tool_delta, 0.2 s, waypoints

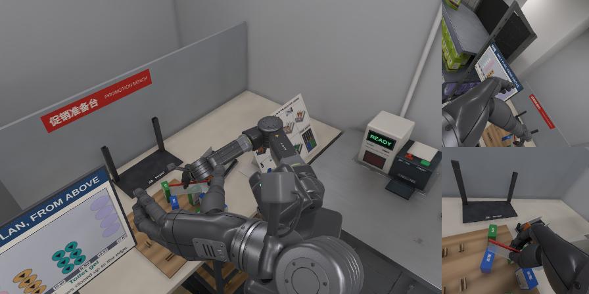R -201 953 886, -33 94 -3, -8 0 100, 0, tips 15 41 124, 24 55 126, 6 55 125, -10 43 56, -22 42 51. L -77 331 309, -27 18 95, 95 -11 29, 96, tips 15 12 123, 21 -106 124, 4 -106 125, -13 -107 122, -28 -104 102. Base. Camera 1999, -4 65 76, 100 6 0

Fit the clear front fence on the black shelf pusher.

R483552502492499522501t501513496i498494497m500494497r500500500l500500500 L500500500500500500500t500500500m500500500 B500500500
